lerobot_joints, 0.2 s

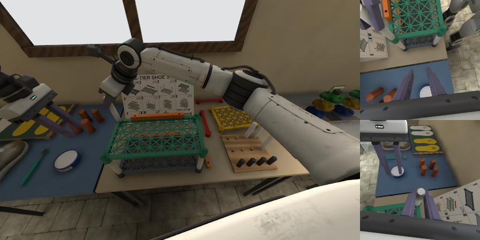R joints 84 4 -74 69 78 -61 0, 587 161 276, 30 59 -75, 89 -45 0, 21. L joints 72 46 -53 74 86 -106 -76, 530 303 219, -5 -26 -96, -98 20 0, 38. Torso joints 395. Base. Head -15 47. Camera 147 -20 583, 66 -18 -73, -26 -97 0
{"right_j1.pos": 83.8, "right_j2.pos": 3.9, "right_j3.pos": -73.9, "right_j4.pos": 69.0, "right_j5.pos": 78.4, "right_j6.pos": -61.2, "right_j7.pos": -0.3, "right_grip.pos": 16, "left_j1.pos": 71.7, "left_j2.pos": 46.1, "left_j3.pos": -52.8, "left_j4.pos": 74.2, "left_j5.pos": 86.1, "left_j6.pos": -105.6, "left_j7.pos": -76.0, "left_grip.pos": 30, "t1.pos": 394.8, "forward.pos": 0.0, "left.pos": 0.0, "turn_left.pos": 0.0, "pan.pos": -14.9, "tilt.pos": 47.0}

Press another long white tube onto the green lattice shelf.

{"right_j1.pos": 84.4, "right_j2.pos": 3.2, "right_j3.pos": -73.8, "right_j4.pos": 67.8, "right_j5.pos": 79.2, "right_j6.pos": -62.5, "right_j7.pos": -0.8, "right_grip.pos": 31, "left_j1.pos": 71.6, "left_j2.pos": 46.1, "left_j3.pos": -52.8, "left_j4.pos": 74.3, "left_j5.pos": 86.1, "left_j6.pos": -105.6, "left_j7.pos": -76.0, "left_grip.pos": 30, "t1.pos": 395.1, "forward.pos": 0.0, "left.pos": 0.0, "turn_left.pos": 0.0, "pan.pos": -14.9, "tilt.pos": 47.0}
